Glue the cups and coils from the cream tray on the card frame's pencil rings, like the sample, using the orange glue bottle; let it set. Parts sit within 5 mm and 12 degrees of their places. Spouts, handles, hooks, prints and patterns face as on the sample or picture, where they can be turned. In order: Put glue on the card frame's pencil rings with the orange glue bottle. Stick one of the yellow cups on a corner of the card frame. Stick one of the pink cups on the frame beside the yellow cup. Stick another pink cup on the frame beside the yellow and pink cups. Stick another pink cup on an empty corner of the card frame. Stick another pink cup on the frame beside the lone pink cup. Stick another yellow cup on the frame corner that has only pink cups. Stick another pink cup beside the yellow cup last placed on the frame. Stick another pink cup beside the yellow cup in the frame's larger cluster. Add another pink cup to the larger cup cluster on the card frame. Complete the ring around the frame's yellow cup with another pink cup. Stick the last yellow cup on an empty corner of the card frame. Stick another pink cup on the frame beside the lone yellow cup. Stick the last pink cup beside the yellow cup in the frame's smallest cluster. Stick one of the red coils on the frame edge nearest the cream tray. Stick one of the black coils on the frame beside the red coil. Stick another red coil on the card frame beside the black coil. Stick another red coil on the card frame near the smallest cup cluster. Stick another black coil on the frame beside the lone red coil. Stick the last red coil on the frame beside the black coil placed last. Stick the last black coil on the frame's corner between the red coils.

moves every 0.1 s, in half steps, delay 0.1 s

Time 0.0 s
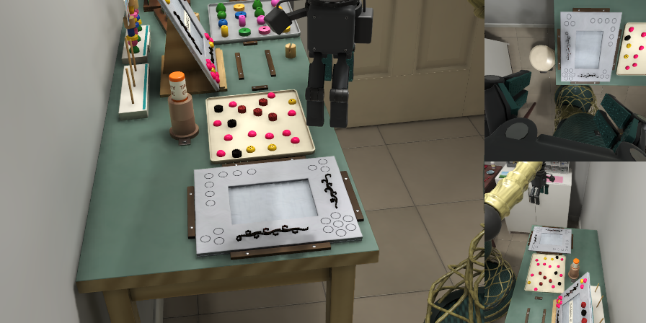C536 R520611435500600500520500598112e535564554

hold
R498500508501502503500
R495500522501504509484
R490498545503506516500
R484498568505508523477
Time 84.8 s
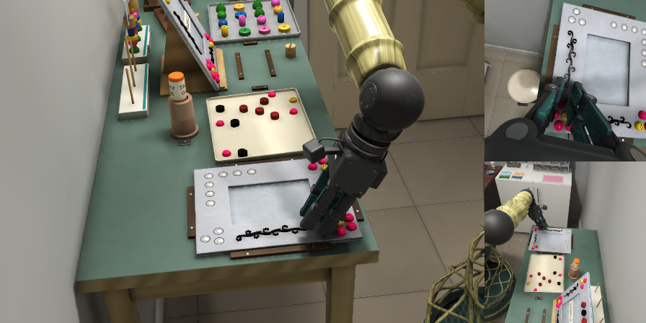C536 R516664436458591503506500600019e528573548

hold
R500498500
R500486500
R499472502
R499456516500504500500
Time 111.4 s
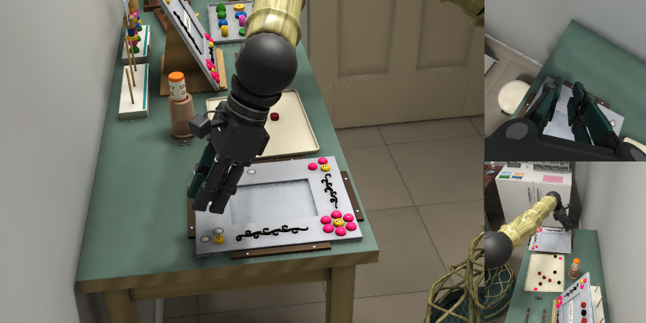C536 R473652445454588488475500597020e529580569

R504496602499532508500
R504500602501532509500
R504500602501532509500
R504502602501532511500e533486555
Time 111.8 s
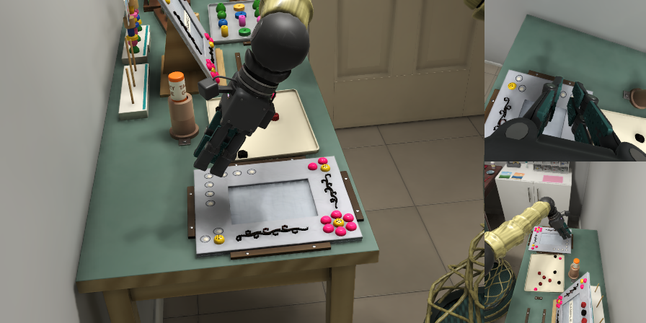C536 R474651467446584499499500600020e536575583

R505508601503532509500e529494552
R505516594503532509500e524496542
R504526577503532509500
R504534558503532509500
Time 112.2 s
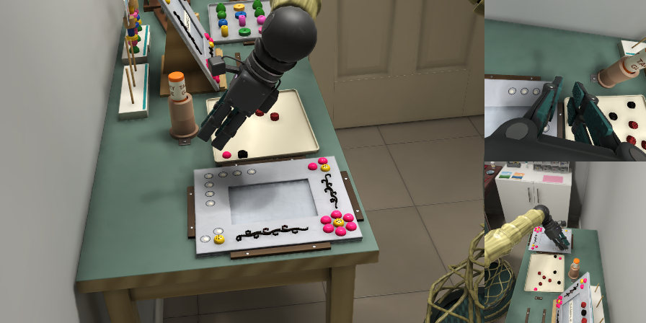C536 R475653488441580513522501598020e541575593

R504534533504526508500
R503528511505518504500
R501516503
hold
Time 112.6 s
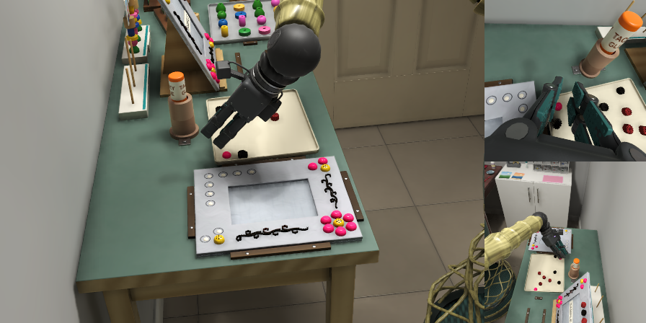C536 R476660495441577524538500593020e540575590

hold
hold
R501500498499500502500
hold
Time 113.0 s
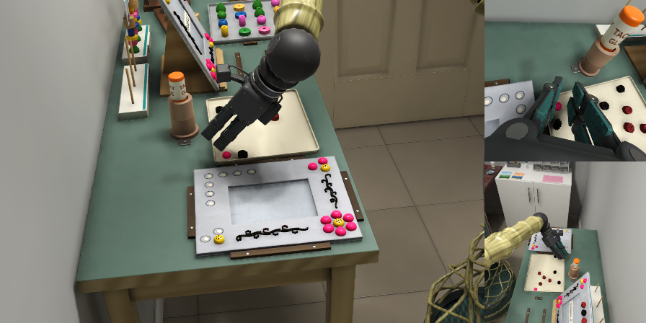C536 R475660495441577525538500593020e540575590

R501500498500504500500
R501502496501512498500
R500506494500518500500
R500512494500520500500
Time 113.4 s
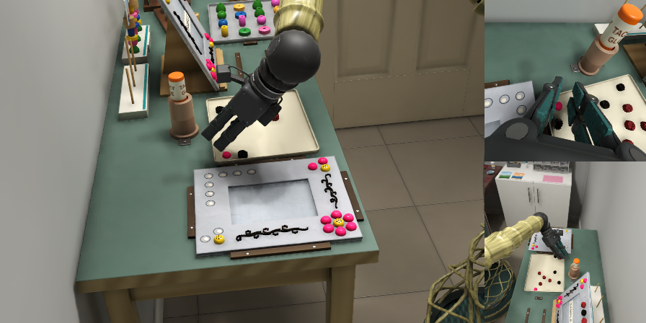C536 R476660494442576528543500590020e538575586

R501516496500514500500
R501516498500506500500e488514492
R499514502
R499510502
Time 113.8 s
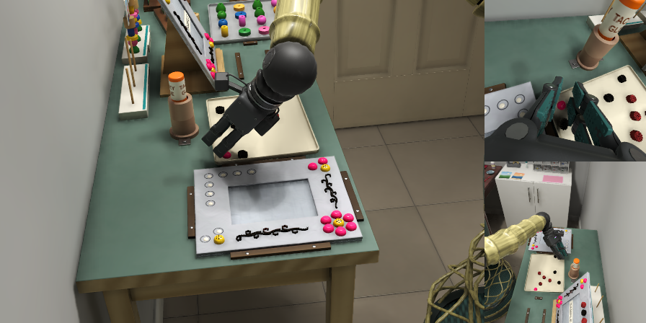C536 R476663494445577533551500586020e535577584

R501506498
R501504498
hold
hold
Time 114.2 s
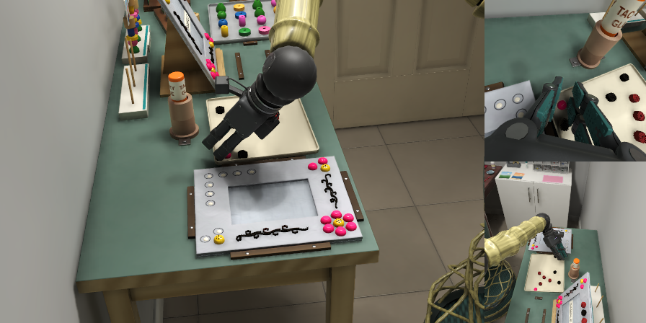C536 R476665494444577533551500586020e535577584

R500500500500500500490
R500500500500500500490
R500500500500500500496
hold
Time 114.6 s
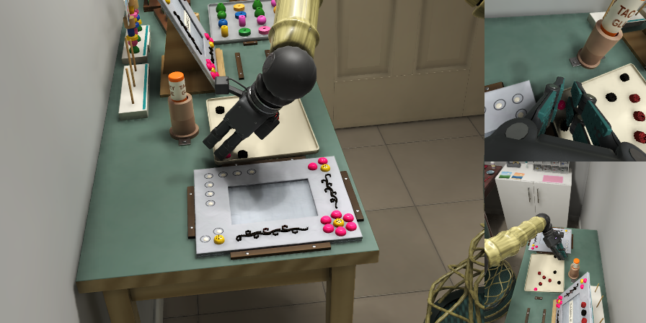C536 R476665494444577532551500586015e535577584

R500500500
R500500500500500500497
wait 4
R500488500
R501474498
R499454489500502500500
R500442475500504500500
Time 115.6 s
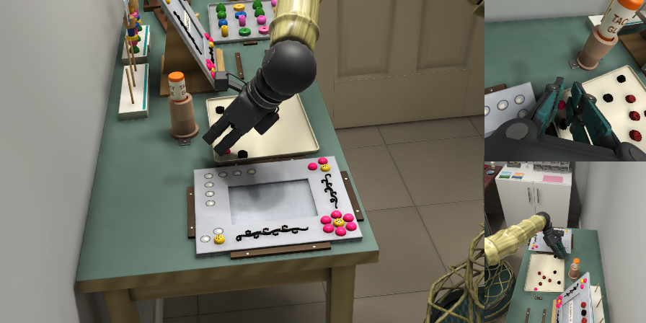C536 R476660493445577533551500586015e537574583

R499448445500504500500
R498462417502506501500e479486422
R495478399502508501500
R496490396500508500500
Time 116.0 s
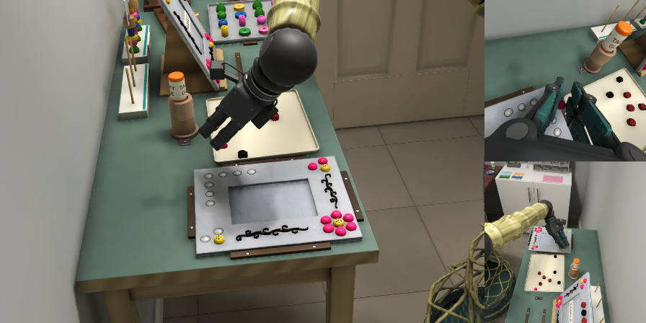C536 R475651477446577536555500584015e533571568

R497496394500506500500
R496500396500506500500
R496506396499506502500e477516398
R497510400499506502500
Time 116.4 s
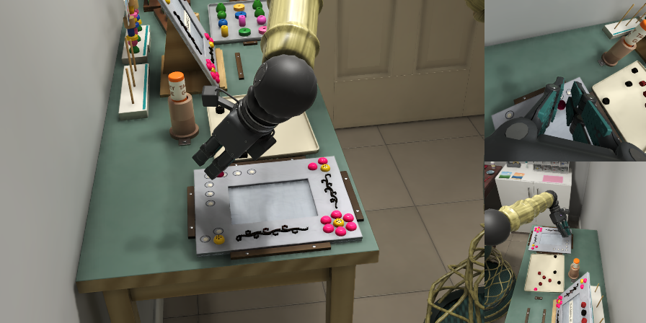C536 R474651455448577538559500581015e528572545

R498520415500506500500
R499528432500506500500
R498530460499506502500
R499526483
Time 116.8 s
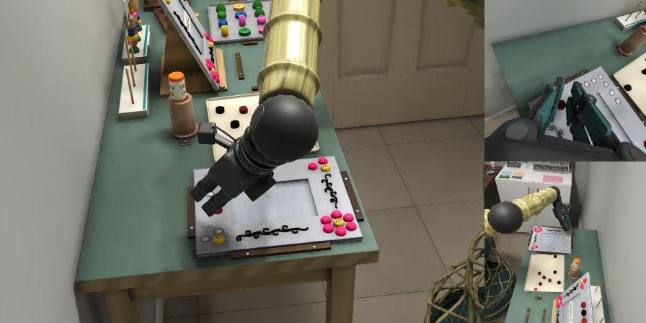C536 R474656440450576541563500577015e526576529

R499516496
hold
hold
hold
R504508499
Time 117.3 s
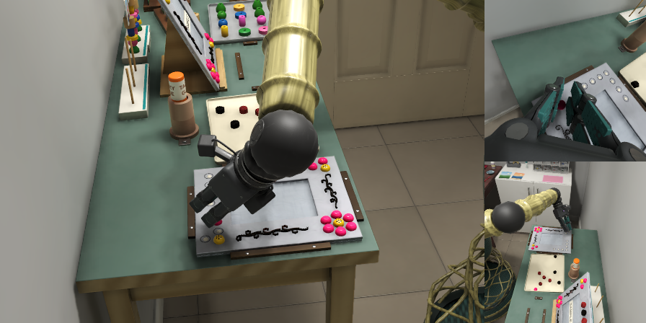C536 R474658439450576541563500577015e525577528

R504516499
R503520499
R502516501
R502512501
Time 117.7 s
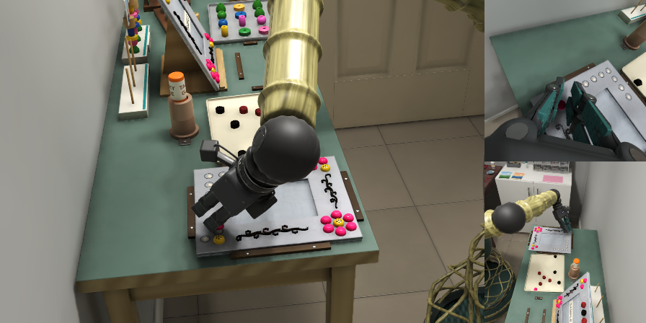C536 R474662439450576541563500577015e525579528

R500508500
R500506500
R500504500500500500505
hold
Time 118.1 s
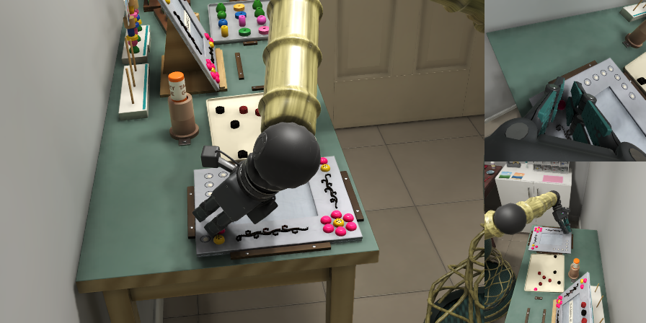C536 R475663439450576541563500577015e524580527

hold
hold
R500498500
R500486500
R501472503
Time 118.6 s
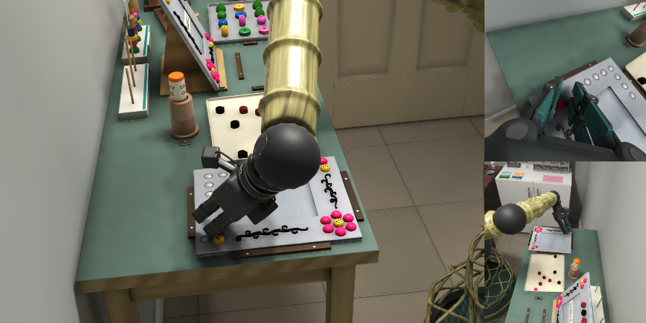C536 R475663439450576541563500577020e524579528

R503458516499504497500
R506450533499508497495
R513456563497514497500
R520468587497518497492e510482579
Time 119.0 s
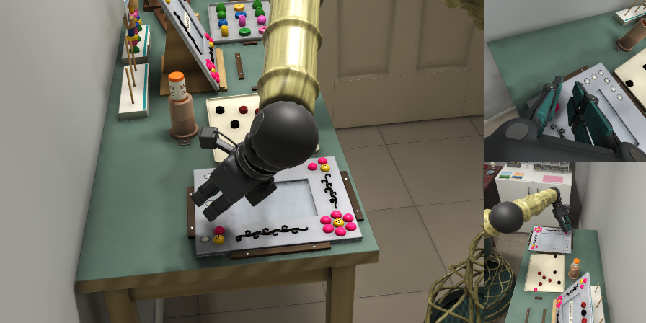C536 R476654444452577542566500575015e527574535

R522482602496520494500
R523494604496522494497
R525498605496522494500
R525500605496522494494
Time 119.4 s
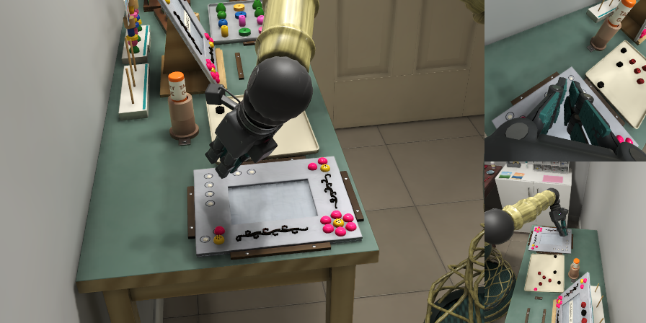C536 R480651466461580545577501564006e530571555

R524502607495522496500
R524502607497522497500e524504594
R526500607496522494500
R524500607496520494500
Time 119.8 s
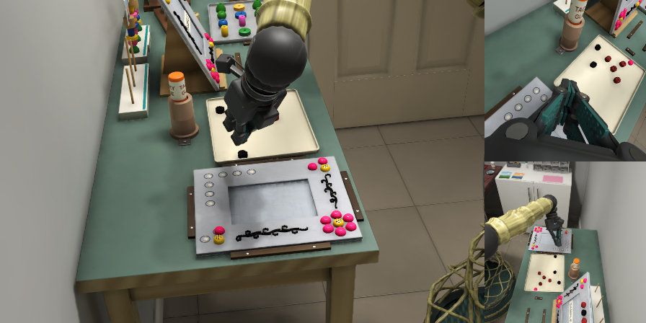C536 R485651488471583547586501552000e535572576

R525500605495520496500
R525502605495522496500
R525502605495522496500e545512595
R525500605495520496500e555494583
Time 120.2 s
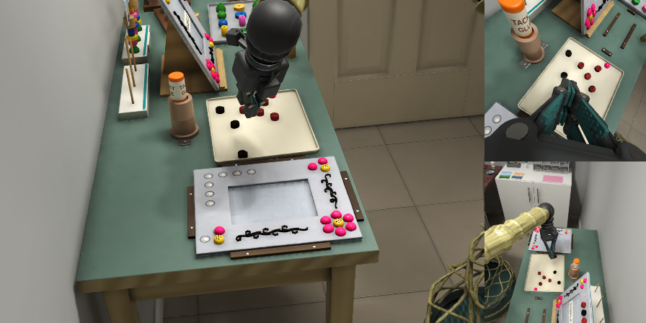C536 R490651511480586547592500538000e544573596

R527502605495520496500e567476572
R525500603494522498500
R526506601494522498500
R522516600494520498500
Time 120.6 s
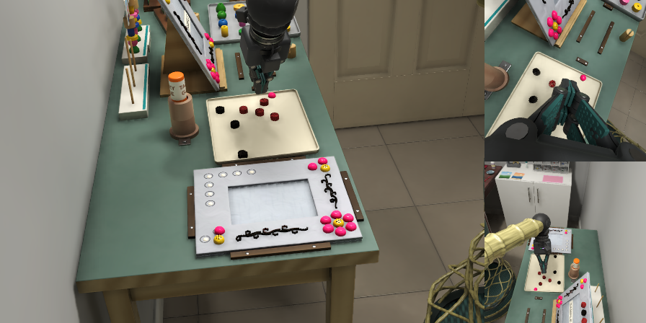C536 R496651534488588546597500524000e558571613

R521526583494520498500
R517534563496520499500
R509536537496516499500
R503530516498510499500
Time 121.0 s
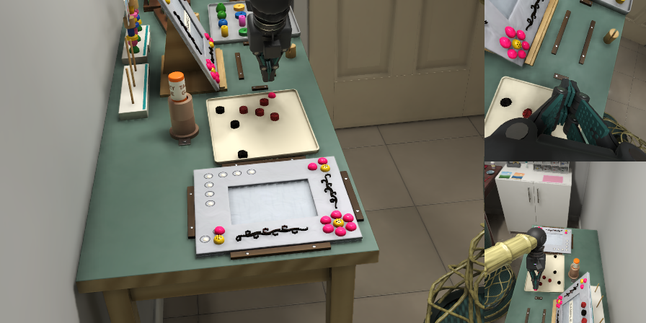C536 R500658550496590543600500510000e566576624

R503514503500506500500
R503504499e497508503
hold
hold
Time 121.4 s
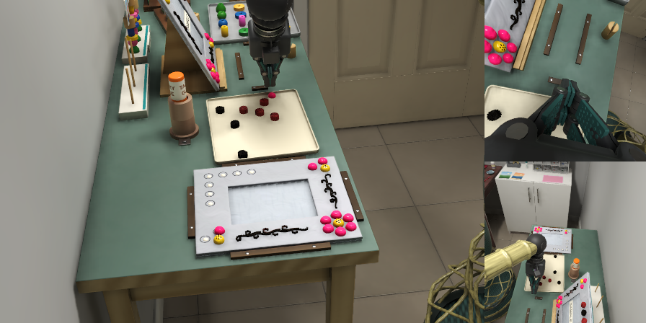C536 R500660551497591542600500506000e565578625

R500494494515494501500
R502490488528490503525
R501494484535488503500e467444426
R502498486533488502500e475434416
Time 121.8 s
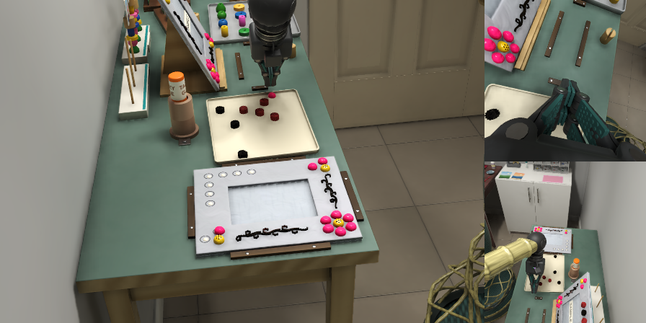C536 R500660550494584554599500511008e561571616

R502500492522492503500e485454443
hold
hold
hold
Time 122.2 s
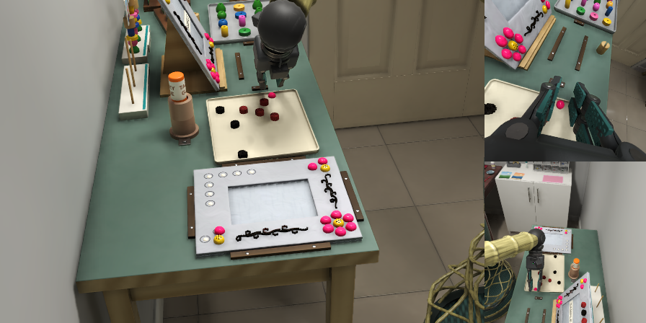C536 R501660549490576564599500515025e559566608

hold
hold
hold
R502508501
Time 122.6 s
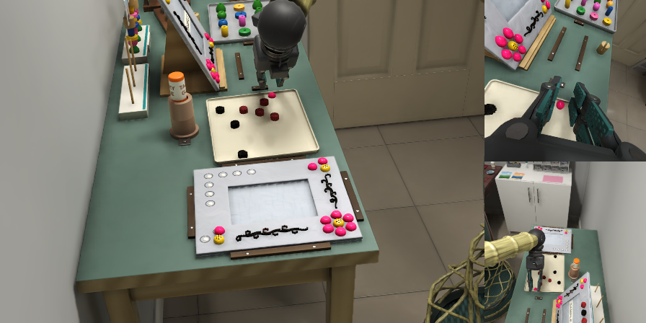C536 R501660549490577564599500515025e559566608

R502516501
R499520502
R500518500
R500514500
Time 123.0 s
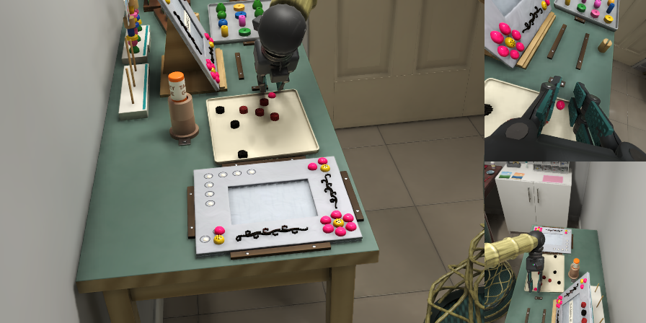C536 R501663549490576564599500515025e557567608

R500510500
R500506500
hold
hold
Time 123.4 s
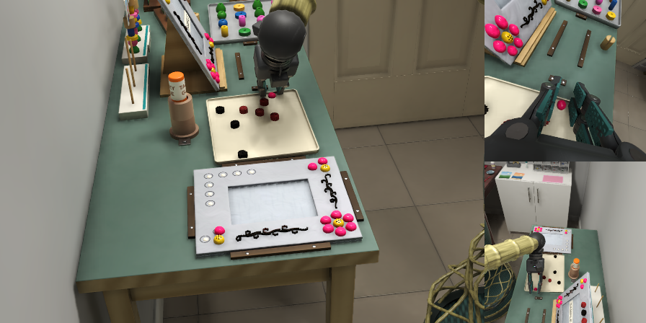C536 R501665549490576564599500515025e557568608

R501500498500500500488
hold
hold
hold
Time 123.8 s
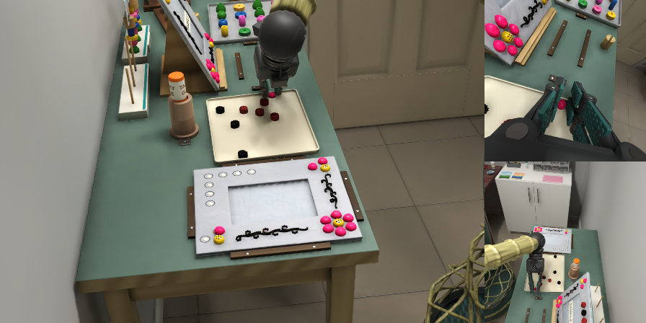C536 R501665549490577564599500515015e557568608

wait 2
R500486500
R501472498
R498452487500494500500
R491442470500488500500
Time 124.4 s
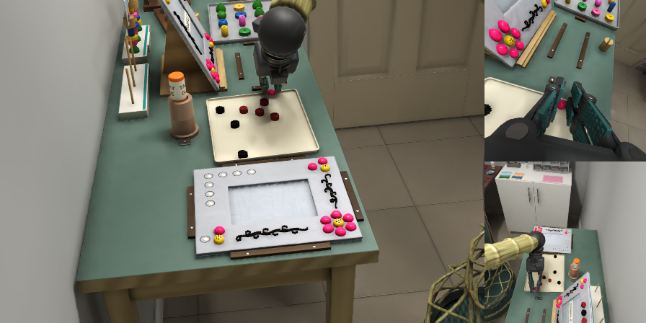C536 R501661549490577564599500516015e559565608

R481446441500480500500
R475464414500472500500e474482450
R470480398500468500500e463490440
R470492393500468500500e459494432
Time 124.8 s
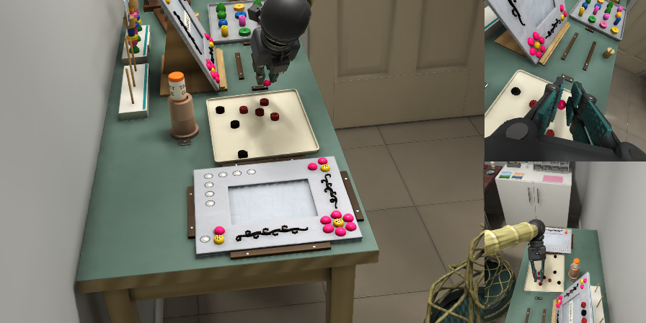C536 R497651534479577561595500532015e555560598

R470498393500468500500e458496429
R470500393500468500500e459500432
R468502393500468500500
R468502393499468502500
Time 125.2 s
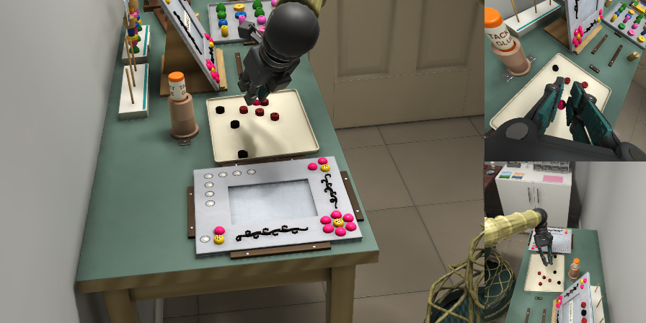C536 R490650512466576555585499553015e546560582

R470500393497468501500
R470500393498466499500
R470502393500466500500e469512439
R470502393499468502500e470514438
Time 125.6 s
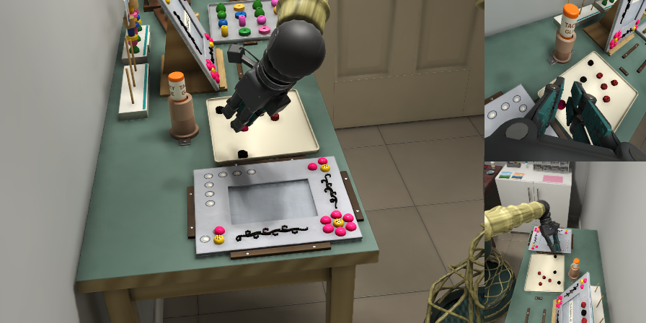C536 R484650488454577545570499572015e540561568

R468500393497468501500e474514439
R470500391498466499500e476514439
R470502391500466500500e476518439
R468502393499468502500
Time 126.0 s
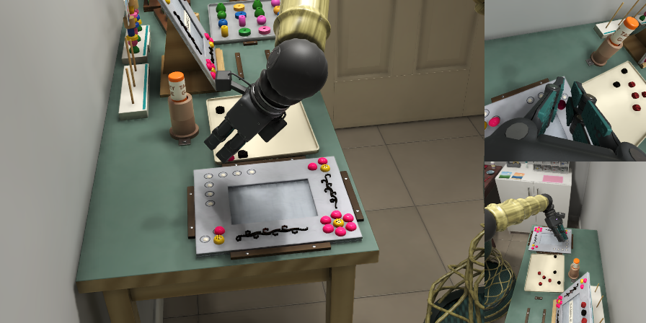C536 R477650465445577533551499586015e534564554

R470504393497468501500
R471510396497466501500
R475520410499466502500
R479528428499468502500
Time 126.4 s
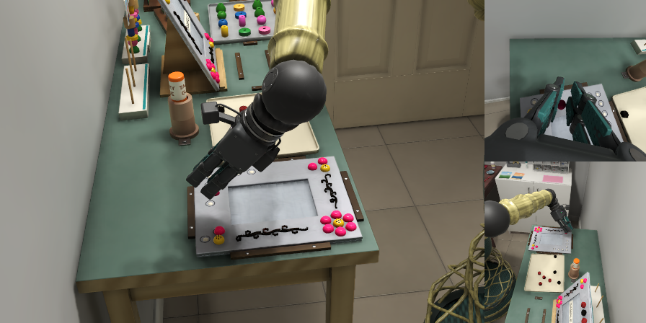C536 R471652443439577519529499596015e530569542

R487530456497476501500
R492528479498482499500
R496518494
hold
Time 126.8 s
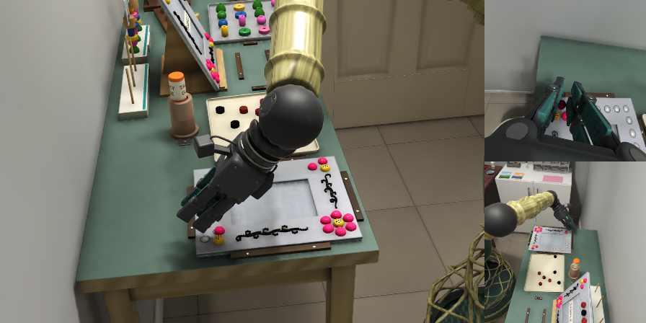C536 R469658434437577509514499599015e528573540

hold
hold
R502508501
R502516501
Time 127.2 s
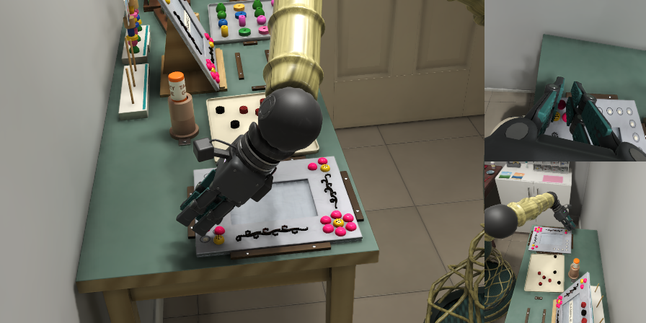C536 R469659434437577509513500599015e527573540

R500520500e492514499
R500518500e492514499
R500514500
R503508499
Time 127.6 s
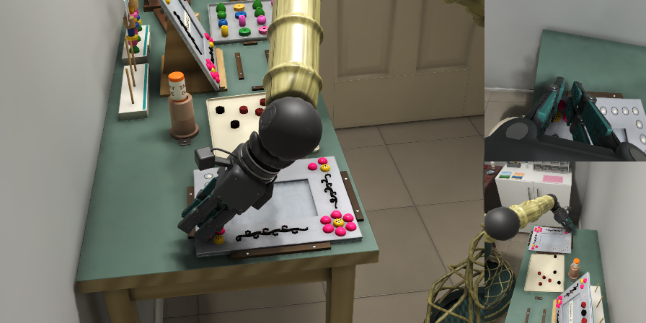C536 R469663434437577509514500599015e526575540

R502506501
R500504500500498500505
hold
hold
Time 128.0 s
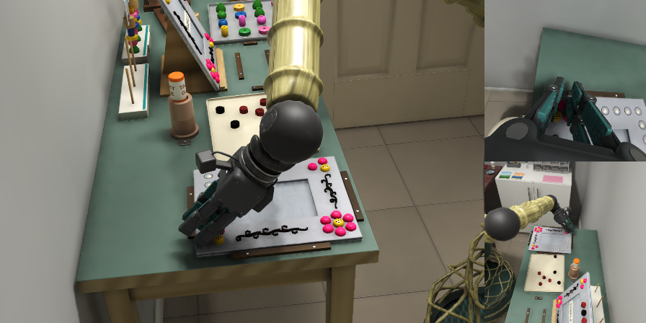C536 R469663434437577508513500599020e526576540

hold
R500498500
R500486500
R501470503
R506454519500502500500
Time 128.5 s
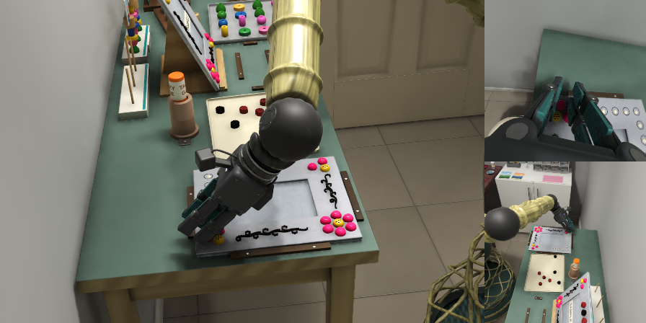C536 R469661434437577508513500599020e527574541

R510444541501506498500
R517454571499508496500
R521472595498508493503e523482590
R523486609499510491500e524492600
